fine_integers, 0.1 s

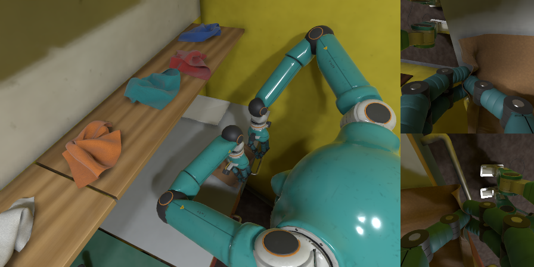R 345 -201 845, -15 6 -99, -99 0 15, 0, tips 0 -6 146, 12 4 147, -12 4 148. L 336 -58 845, -14 -8 -99, 99 0 -14, 0, tips 0 5 147, 12 -6 147, -12 -5 147. Base. Camera 50 418 1659, 50 -49 -71, -75 -66 -7
34473,-20098,84457,21600,-21799,-2301,0,0,-588,14629,1151,361,14731,-1152,364,14775,33648,-5808,84537,-21740,-21956,2423,0,0,490,14659,1151,-577,14742,-1152,-533,14731,0,0,0

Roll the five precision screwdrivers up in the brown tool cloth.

34383,-20138,84380,21606,-21815,-2290,0,0,253,14279,1151,-229,14437,-1152,-437,14433,33547,-5816,84459,-21728,-21944,2434,18,0,-481,14217,1152,168,14420,-1151,214,14408,5,6,1
